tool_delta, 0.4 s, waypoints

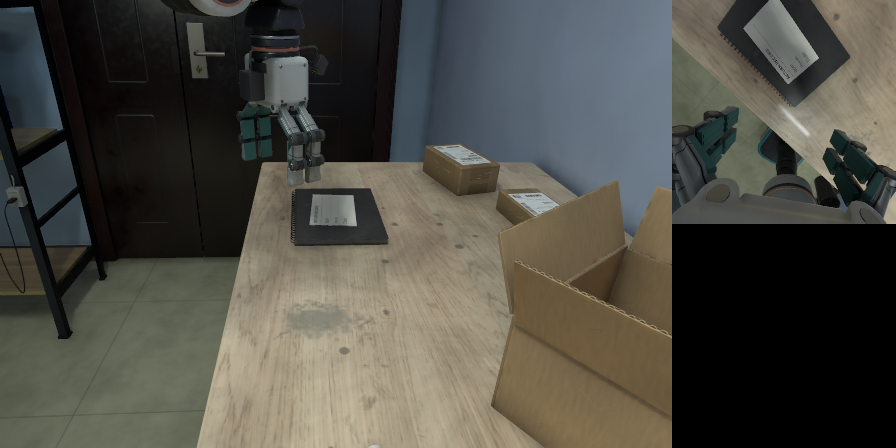R -78 234 638, 0 100 0, 60 0 -80, 120. Camera 356, 1 45 89, 100 -2 0

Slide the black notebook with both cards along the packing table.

done
